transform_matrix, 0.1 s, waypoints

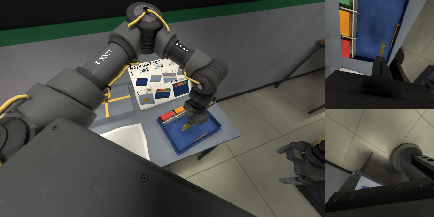R 401 -374 165, 0 0 -100, -100 0 0, 110. L 427 21 177, 0 0 -100, -59 -81 0, 1. Base. Head 25 54. Camera 117 31 680, 53 25 -81, 42 -91 0
right matrix: 0.001 -1.000 0.001 0.401 -1.000 -0.001 0.003 -0.374 -0.003 -0.001 -1.000 0.165; gripper: 0.110
left matrix: 0.807 -0.590 0.000 0.427 -0.590 -0.807 0.001 0.021 -0.001 -0.001 -1.000 0.177; gripper: 0.001
base: 0.000 0.000 0.000
head: 0.436 0.946

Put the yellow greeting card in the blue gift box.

right matrix: 0.001 -1.000 0.000 0.400 -1.000 -0.001 0.004 -0.374 -0.004 0.000 -1.000 0.166
left matrix: 0.806 -0.592 0.002 0.438 -0.592 -0.806 -0.005 -0.014 0.005 0.002 -1.000 0.177; gripper: 0.000
base: 0.000 0.000 -0.001
head: 0.430 0.946
